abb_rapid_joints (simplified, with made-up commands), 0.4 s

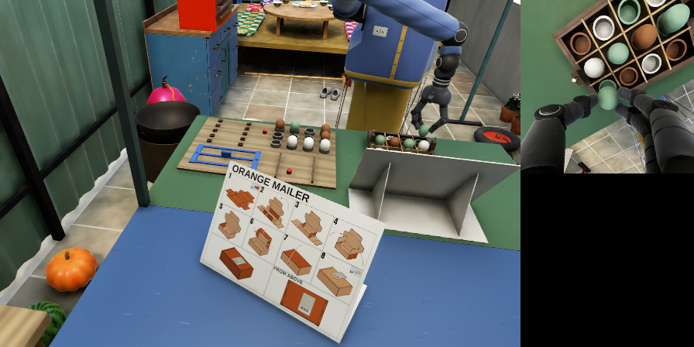R joints 110 -6 -106 111 -67 12 -42, 504 251 934, 0 0 -100, -35 -94 0, 28, tips 0 -26 177, 15 26 179, -15 24 178. Torso joints 667. Base. Camera 1977 146 1604, -75 -32 -59, -42 91 3
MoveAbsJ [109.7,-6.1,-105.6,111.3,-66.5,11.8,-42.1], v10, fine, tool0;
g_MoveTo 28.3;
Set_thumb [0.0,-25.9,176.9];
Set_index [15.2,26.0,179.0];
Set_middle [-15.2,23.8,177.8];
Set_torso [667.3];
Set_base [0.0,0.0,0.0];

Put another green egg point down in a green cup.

MoveAbsJ [106.9,-6.9,-108.0,110.6,-65.5,8.6,-42.5], v100, fine, tool0;
g_MoveTo 13.1;
Set_thumb [0.0,-16.0,173.9];
Set_index [15.2,15.8,175.8];
Set_middle [-15.2,17.6,175.8];
